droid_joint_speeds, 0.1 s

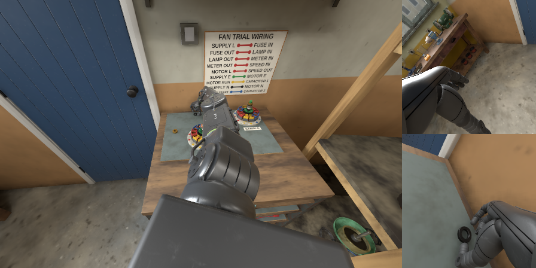R joints 29 78 -53 19 -43 44 133, 306 -817 866, 0 1 -100, 83 -56 0, 23, tips 13 15 91, 13 65 92, 6 36 62, -8 34 55, -18 33 50. L joints -29 128 25 121 78 -44 66, 504 262 1066, 0 0 -100, -100 0 0, 81, tips 13 10 103, 18 -89 104, 3 -90 105, -11 -90 102, -24 -88 86. Torso joints 730. Base. Head -75 43. Camera 74 -82 1405, 19 -71 -68, -97 -26 0

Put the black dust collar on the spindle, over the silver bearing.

[0.10, -0.11, 0.00, -0.17, -0.03, 0.04, -0.09, 0.71, 0.000, 0.000, 0.000, 0.000, 0.000, 0.000, 0.000, 0.000, 0.000, 0.000, 0.000, 0.000, 0.000, 0.000, 0.000, 0.00, 0.00, 0.00, 0.00, 0.00, 0.00, 0.00, 0.00, 0.000, 0.000, 0.000, 0.000, 0.000, 0.000, 0.000, 0.000, 0.000, 0.000, 0.000, 0.000, 0.000, 0.000, 0.000, 0.000, 0.000, 0.000, 0.00, 0.00, 0.00]
